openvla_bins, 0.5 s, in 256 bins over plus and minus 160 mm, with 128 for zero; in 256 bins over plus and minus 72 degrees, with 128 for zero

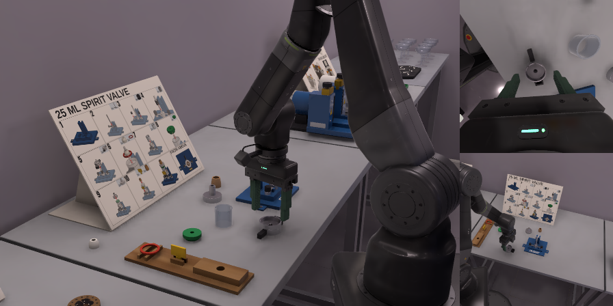R 90 126 1193, 0 94 34, -74 -23 64, 72. Base. Camera 578, 0 -94 -34

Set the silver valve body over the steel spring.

129 149 134 129 128 129 166 128 128 128
